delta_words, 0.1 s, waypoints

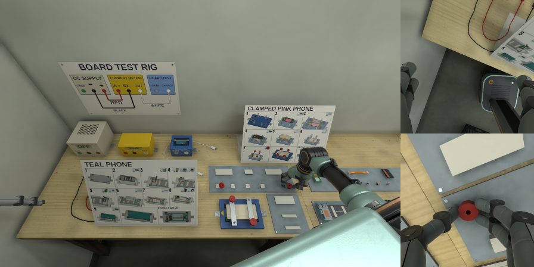R 418 813 388, 0 100 0, -95 0 31, 20, tips 0 -19 146, 12 18 147, -12 18 147. L -524 523 172, -6 98 16, 94 0 34, 126, tips 0 75 145, 12 -74 147, -12 -74 147. Base. Head -20 49. Camera 833, 0 76 65, 100 0 0

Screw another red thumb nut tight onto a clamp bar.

R right 0 tipaway 0 close 17t500511495i500492496m500492496 L left 1 tipnear 1 B500500500 E501500
